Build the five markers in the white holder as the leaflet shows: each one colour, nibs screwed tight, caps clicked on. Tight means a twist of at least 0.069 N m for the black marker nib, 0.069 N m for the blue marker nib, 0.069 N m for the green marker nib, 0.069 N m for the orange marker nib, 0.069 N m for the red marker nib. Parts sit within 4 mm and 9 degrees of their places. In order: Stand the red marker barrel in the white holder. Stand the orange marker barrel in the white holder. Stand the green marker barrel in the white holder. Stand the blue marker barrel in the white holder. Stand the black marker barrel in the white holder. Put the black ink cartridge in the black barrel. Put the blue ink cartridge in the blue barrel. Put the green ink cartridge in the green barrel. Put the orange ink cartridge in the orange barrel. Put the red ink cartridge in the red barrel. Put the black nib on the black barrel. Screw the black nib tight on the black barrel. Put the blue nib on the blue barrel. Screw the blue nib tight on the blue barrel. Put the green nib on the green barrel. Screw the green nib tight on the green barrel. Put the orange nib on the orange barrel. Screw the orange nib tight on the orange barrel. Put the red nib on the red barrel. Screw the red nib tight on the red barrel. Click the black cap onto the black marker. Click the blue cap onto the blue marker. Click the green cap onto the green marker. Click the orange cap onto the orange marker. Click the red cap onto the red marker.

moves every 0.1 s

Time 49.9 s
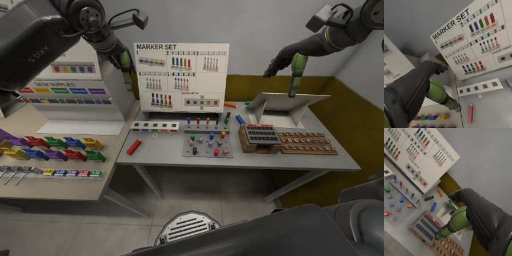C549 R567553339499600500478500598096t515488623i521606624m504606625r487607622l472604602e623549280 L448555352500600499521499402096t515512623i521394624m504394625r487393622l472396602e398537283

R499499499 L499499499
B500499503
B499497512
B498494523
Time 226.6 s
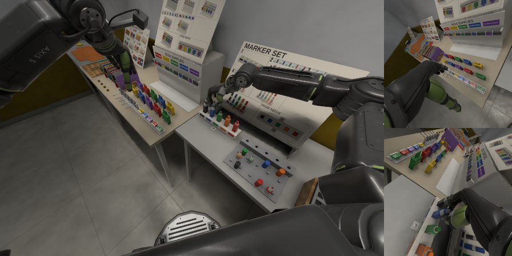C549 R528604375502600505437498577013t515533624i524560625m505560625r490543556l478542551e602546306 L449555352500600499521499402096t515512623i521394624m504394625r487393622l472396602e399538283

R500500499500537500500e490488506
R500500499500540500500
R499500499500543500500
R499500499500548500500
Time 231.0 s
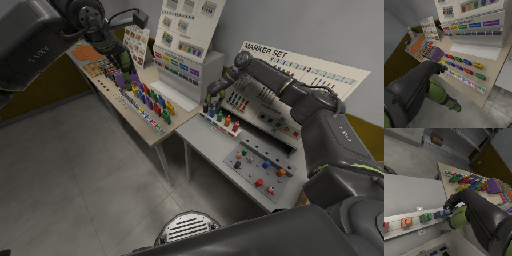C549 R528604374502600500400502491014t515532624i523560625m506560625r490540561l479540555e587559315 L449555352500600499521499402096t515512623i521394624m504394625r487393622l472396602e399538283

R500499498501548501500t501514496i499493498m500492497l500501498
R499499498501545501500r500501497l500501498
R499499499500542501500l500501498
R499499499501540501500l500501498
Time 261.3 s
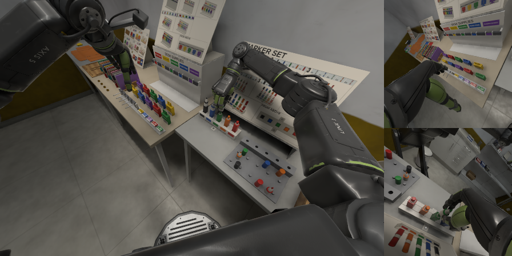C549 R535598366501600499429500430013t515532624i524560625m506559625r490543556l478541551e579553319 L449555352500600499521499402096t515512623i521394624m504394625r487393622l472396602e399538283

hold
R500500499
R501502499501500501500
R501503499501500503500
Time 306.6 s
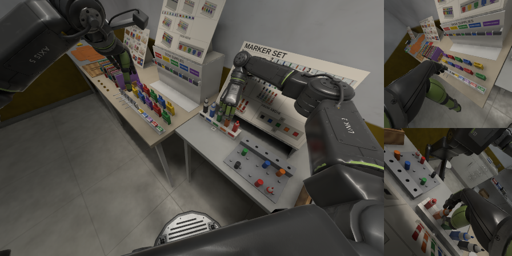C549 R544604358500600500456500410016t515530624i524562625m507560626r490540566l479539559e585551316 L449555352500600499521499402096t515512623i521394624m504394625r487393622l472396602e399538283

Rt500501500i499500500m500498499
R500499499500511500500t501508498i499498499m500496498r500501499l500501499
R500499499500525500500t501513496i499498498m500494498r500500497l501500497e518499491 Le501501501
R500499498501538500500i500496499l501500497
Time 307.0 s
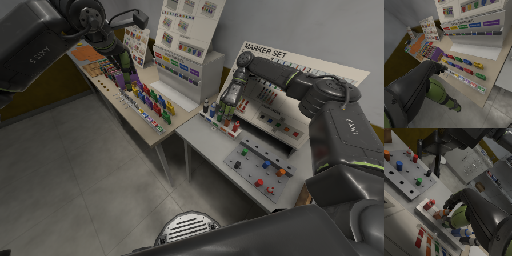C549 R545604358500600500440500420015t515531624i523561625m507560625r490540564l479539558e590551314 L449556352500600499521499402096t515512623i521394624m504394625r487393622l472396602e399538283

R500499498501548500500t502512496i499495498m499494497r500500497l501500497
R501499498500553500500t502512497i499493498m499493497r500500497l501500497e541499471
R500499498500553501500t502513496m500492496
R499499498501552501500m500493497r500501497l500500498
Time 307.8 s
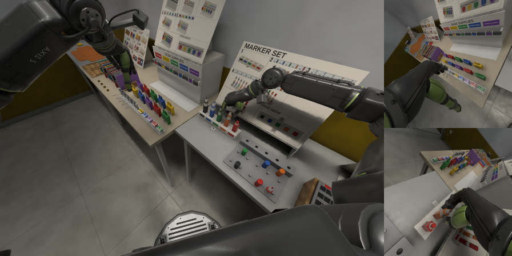C549 R544604357500600499413500550013t515532624i524561625m506559625r490541558l479539552e616548292 L448555352500600499521499402096t515512623i521394624m504394625r487393622l472396602e399538283

R499499499500537500500
R499499498500537500500r500501499l500501499
R498499498500536500500
R498499499500539500500
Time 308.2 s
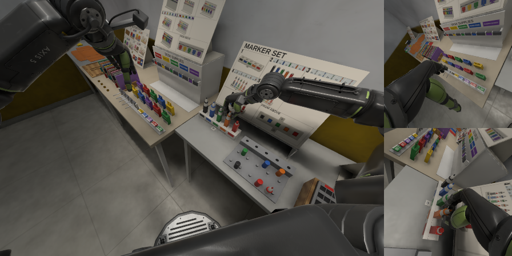C549 R544604357499600499452501588013t515532624i524561625m506559625r490542557l478541551e617547290 L448555352500600499521499402096t515512623i521394624m504394625r487393622l472396602e399538283

R499499499500543500500r499501499l500501500
R499499499500546499500
R498499500500550499500
R498499500500553499500e464494535
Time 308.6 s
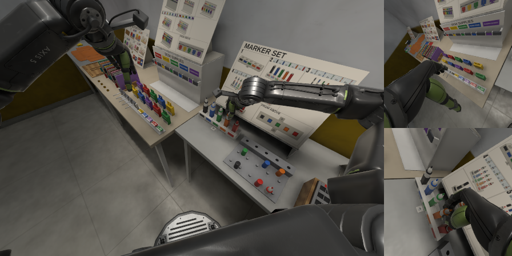C549 R544604357499600499519501598013t515532624i524561625m506559625r489543556l478542551e609546300 L448555352500600499521499402096t515512623i521394624m504394625r487393622l472396602e399538283

R499499499500554499500
R499499499500554499500e458497531
R499499499499553499500e456493527
R499499499499548499500t501507498i499496499m500496499e460483520
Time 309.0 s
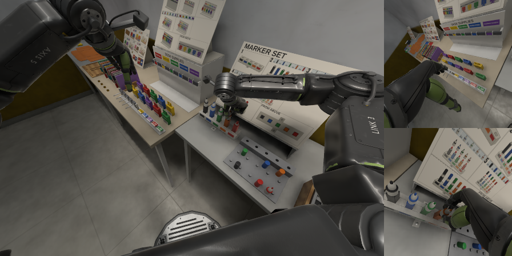C549 R544604358499600500584501554013t515532624i524561625m506559625r489543556l478542551e592544313 L449556352500600499521499402096t515512623i521394624m504394625r487393622l472396602e399538283

R499499498499540499500t500501500i500499500m500499500e466478513
R499498498500522500500t500498500i500502500m500502500e479481506
R500498499500498500500t500496500i500504500m500504500
R501499499499476500500t500496500i500505500m500505500
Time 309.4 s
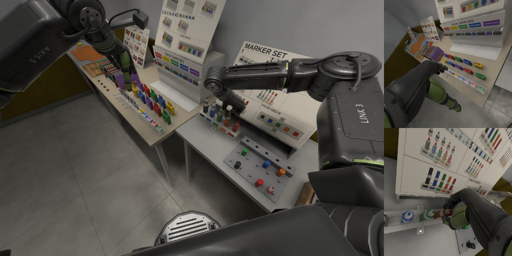C549 R544604358499600500597500524018t515530624i524563625m506562625r489543556l478542551e584536315 L449555352500600499521499402096t515512623i521394624m504394625r487393622l472396602e399538283

R501499498499459500500e526495486
R500499498500449500500m500504500r500500503l501498502
R500499498500446500500i500501500r500499504l500499503
R500499498500446500500i500501500m500502500r500498507l501498506
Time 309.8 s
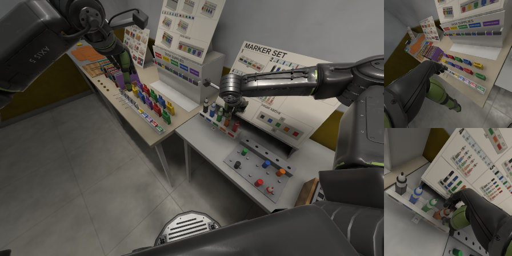C549 R544604357500600499557501582025t515527624i524567625m506567625r490542558l478540553e598536307 L449555352500600499521499402096t515512623i521394624m504394625r487393622l472396602e399538283

R500499499500446501500r500499504l501499504
R500499499501449501500t500499500r500501503l500500502
R500498499501453501500r500500502l500500502e528508472
R500498499500457501500l501499502
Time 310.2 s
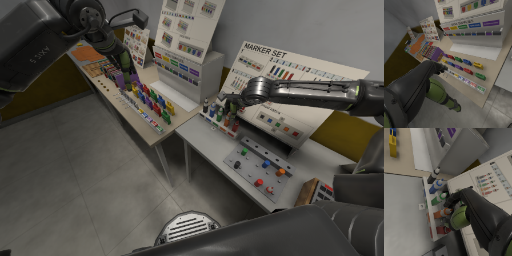C549 R544604357500600499483501599027t515526624i524567625m506567625r490542563l478540557e613541294 L448555352500600499521499402096t515512623i521394624m504394625r487393622l472396602e399538283

R500498500500461501500r500500502l501499503
R500499500500463501500r500500502
R500498500500465500500r500499501
R500498500500465500500
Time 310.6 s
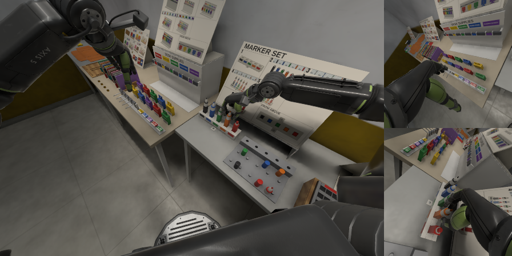C549 R544604357500600499432501574027t515526624i524567625m506567625r490541566l479539560e617543290 L448556352500600499521499402096t515512623i521394624m504394625r487393622l472396602e399538283

R500498500500466501500r500499500e496510507
R500499500501465501500e495517509
R499499499501460500500e488522518
R499499499500454499500
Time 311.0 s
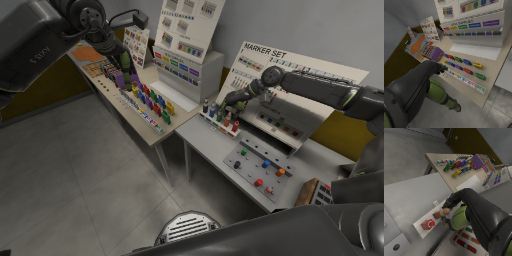C549 R544604358500600500404500527027t515526624i524567625m506567625r490540566l479539560e614550295 L448556352500600499521499402096t515512623i521394624m504394625r487393622l472396602e398538283

R499499499500449500500
R498498499500446500500
R499498499500445500500e458502535
R499499499500446500500e454495532 Le501502501
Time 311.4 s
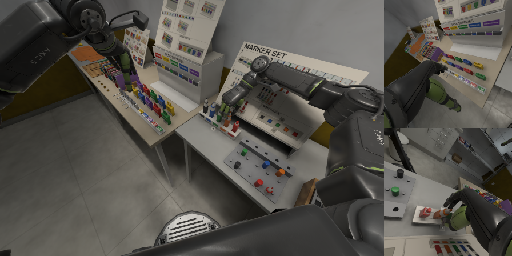C549 R544604358499600500413499450027t515526624i524567625m506567625r490540566l479539560e599553308 L448556352500600499521499402096t515512623i521394624m504394625r487393622l472396602e399538283

R499498499501452499500t500504500i500495500m500495500
R500498499501463498500
R501498499500476498500i500495500m500495500
R500498499500490499500t500503501i500495500m500495500
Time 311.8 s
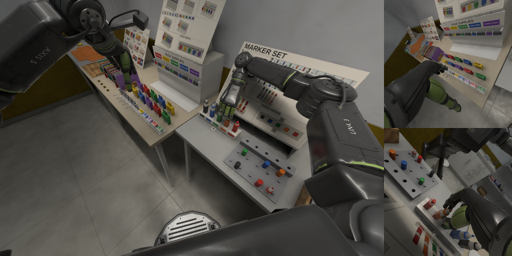C549 R544604358500600500454499411019t515529624i524563625m506563625r490540566l479539560e586552316 L449556352500600499521499402096t515512623i521394624m504394625r487393622l472396602e399539283

Rt500503501i500495500m500495500
Rt500501500i500494500m500495500
R500499499t501504499i499498499m500499499
Rt501511497i499497499m500497498r500500498l500501498
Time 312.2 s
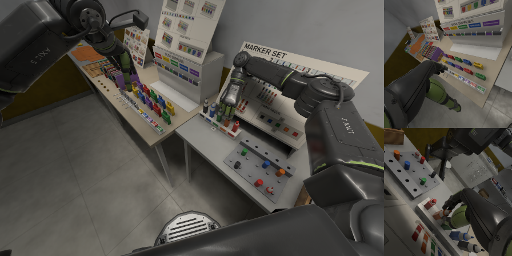C549 R544604358500600500456500410015t514529625i524559626m506559626r490540566l479539560e585551316 L449556352500600499521499402096t515512623i521394624m504394625r487393622l472396602e399539283

Rt502518495i498495498m500495497r500500497l501500497
Rt502517495i499493498m500493497l501500497
Rt501516495i498490497m500491497r500500497l501501497
R500499499500502500500r500500497l501501497
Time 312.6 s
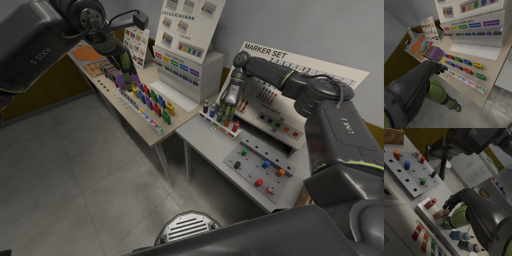C549 R544604358500600500456500410013t515532624i524560626m506559625r490540562l479539556e585551316 L449556352500600499521499402096t515512623i521394624m504394625r487393622l472396602e399539283

R500499499500513500500
R500499498500527500500m499492496r500501497l500500498e520499490 Le501501501
R501499498501540500500
R501499498501549500500t503516495r500501497l500500498
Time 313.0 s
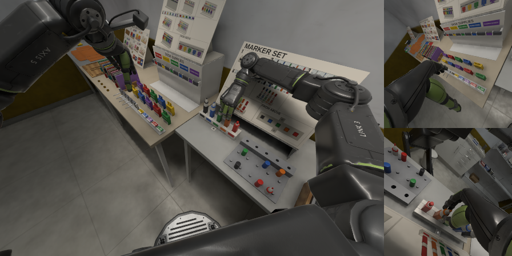C549 R544604358501600500432500426013t514532624i524559626m506559626r490541559l479540554e595551311 L449556352500600499521499402096t515512623i521394624m504394625r487393622l472396602e399539283

R500499498500553500500e541498470 Le501501501
R500499499500553501500
R500500499500551501500r500501499l500501499
R499499498500550500500
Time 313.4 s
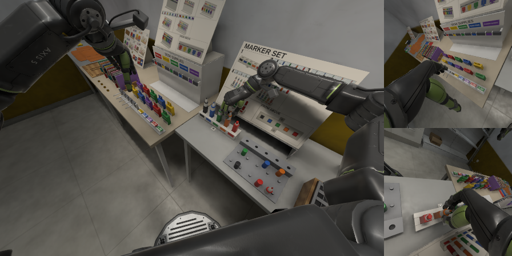C549 R544604358500600499400501505013t514532624i524559626m506559625r490541557l479540552e611551298 L448556352500600499521499402096t515512623i521394624m504394625r487393622l472396602e399539283

R499499498501545500500e519492477
R499500498501539501500m500493497r500501499l500501499
R499500498501537500500
R499500498500537500500
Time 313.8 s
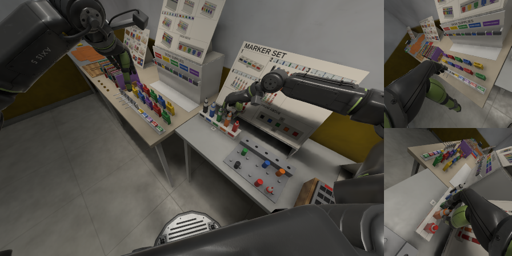C549 R544604357500600499422500563013t514532624i524559626m506559625r490542556l478542551e617548290 L448555352500600499521499402096t515512623i521394624m504394625r487393622l472396602e399539283

R499500499500537500500
R499500499500538500500
R499499499500540500500
R499499499500543500500
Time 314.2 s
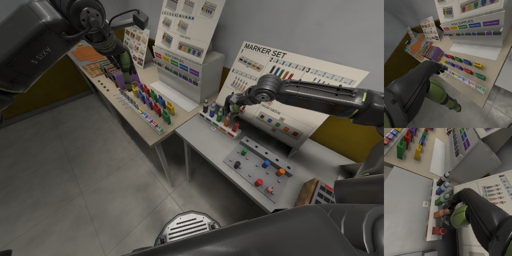C549 R544604357499600499469501595013t514532624i524559626m506559625r490543556l478542551e616547292 L448555352500600499521499402096t515512623i521394624m504394625r487393622l472396602e399539283

R499499499500547499500
R499500499500551499500
R498499500500553499500e461493536
R499499500500554499500
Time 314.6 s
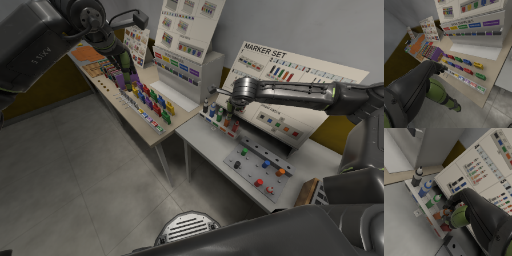C549 R544604357499600500542501591013t514532624i524559626m506559625r490543556l478542551e604545304 L448556352500600499521499402096t515512623i521394624m504394625r487393622l472396602e399539283

R499499499500554499500
R499499498499553499500t502516495i499491497e457492526
R499499498499547499500t501508498i499496499m500497499e461481519
R499499499499538499500t500499500i500501500m500501500e467477512
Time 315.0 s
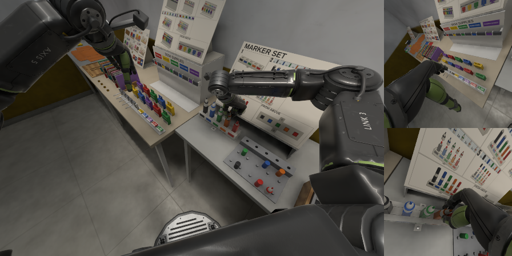C549 R544605358499600501594500535013t514532624i524559626m506559625r490543556l478542551e588541315 L449556352500600499521499402096t515512623i521394624m504394625r487393622l472396602e399539283

R499498499499518500500t500497500i499503500m500502500e481482505
R500498498500493500500t501496500i500504500m500504500
R500499498500471500500t501493500i500509500m500508500r500499502l500499502
R501499498499456500500t501496500i500507500r500499504l500499503e528496485
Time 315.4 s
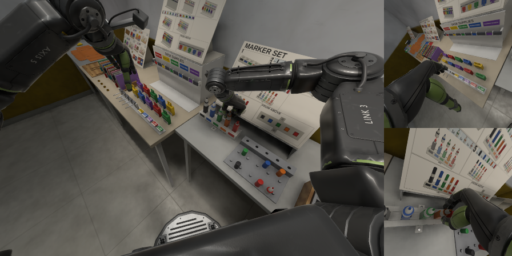C549 R544604357500600500592500539023t515527625i524564626m506564625r490542556l478541551e587536314 L449555352500600499521499402096t515512623i521394624m504394625r487393622l472396602e399539283

R500499498500448500500t500499500i500504500m500504500r500497505l501498506
R500499499500446500500r500499506l500499504
R500499499500446500500t500501500l500500503
R500499499500445501500r500501503l500500502
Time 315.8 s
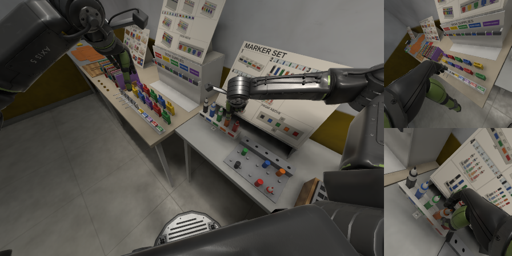C549 R544604357500600499536501593028t515526625i524569626m506568626r490540563l478540557e604537303 L449555352500600499521499402096t515512623i521394624m504394625r487393622l472396602e399539283

R500499499500449501500r500500502e535509468
R500498499501455501500r500500502
R500498499501458501500l501500501
R500499499500461501500
